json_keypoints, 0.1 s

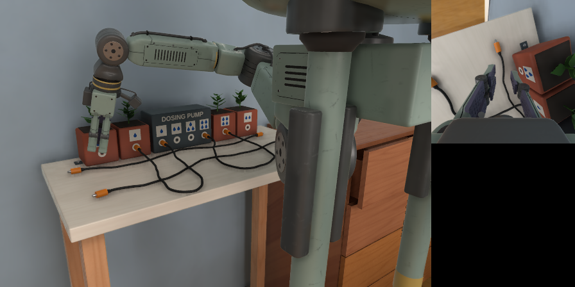R 709 235 83, 31 14 -94, 90 -37 24, 29. Base. Camera -136 432 315, 80 -52 -28, -55 -84 -1
{"arm": {"points": [672.8, 218.6, 195.7, 687.1, 244.3, 76.8, 731.7, 226.2, 88.6]}, "base": [0.0, 0.0, 0.000]}

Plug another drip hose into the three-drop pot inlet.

{"arm": {"points": [693.5, 246.6, 187.9, 696.3, 265.2, 66.8, 743.6, 254.1, 76.3]}, "base": [0.1, 0.0, 0.000]}
